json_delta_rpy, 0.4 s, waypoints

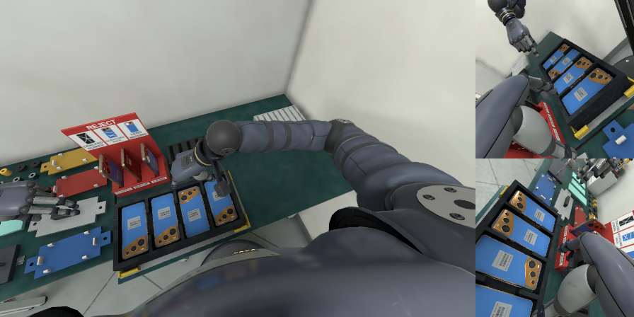R 359 46 188, 10 0 -100, 11 99 1, 69, tips 15 -10 123, 15 104 124, 6 43 74, -10 40 66, -22 39 59. L 366 400 211, 1 -18 -98, 12 98 -17, 90, tips 15 6 124, 24 -100 125, 6 -99 125, -10 -40 66, -22 -39 60. Base. Camera 116 -19 674, 50 -15 -85, -29 -96 0

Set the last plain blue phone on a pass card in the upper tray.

{"right": {"position": {"x": 16.9, "y": 12.4, "z": 13.7}, "rotation": {"roll": 0.2, "pitch": -0.2, "yaw": -0.1}, "thumb": {"thumb_x": 0.1, "thumb_y": -0.2, "thumb_z": 0.0}, "index": {"index_x": 0.1, "index_y": 0.0, "index_z": 0.1}, "middle": {"middle_x": 0.0, "middle_y": 0.0, "middle_z": 0.1}, "ring": {"ring_x": 0.0, "ring_y": -0.1, "ring_z": 0.0}, "little": {"little_x": 0.3, "little_y": 0.0, "little_z": -0.3}}, "left": {"position": {"x": -0.3, "y": -0.2, "z": 0.5}, "thumb": {"thumb_x": 0.1, "thumb_y": 0.2, "thumb_z": -0.5}, "index": {"index_x": -0.1, "index_y": 0.1, "index_z": 0.0}, "middle": {"middle_x": -0.1, "middle_y": 0.1, "middle_z": 0.0}, "ring": {"ring_x": -0.1, "ring_y": 0.1, "ring_z": -0.1}, "little": {"little_x": 0.2, "little_y": 0.0, "little_z": 0.1}}}
